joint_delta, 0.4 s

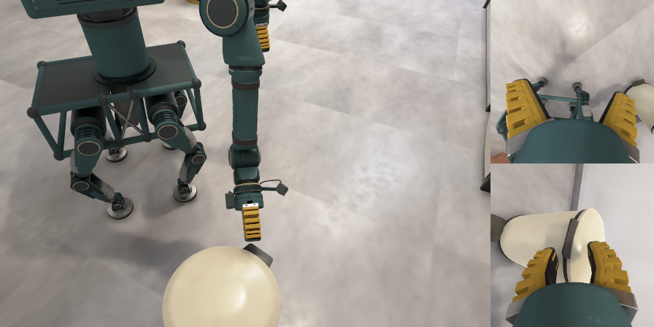R joints 45 108 -35 55 71 -45 -86, 248 -637 377, -18 -85 -50, -10 -49 87, 45. L joints -33 87 -16 92 -5 12 35, 461 -59 550, 0 0 -100, 0 -100 0, 87. Torso joints 22. Camera 109 -1012 1055, 21 65 -73, 95 -31 0

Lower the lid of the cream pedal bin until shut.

R382438532711485445610541 L500500500500500500500501
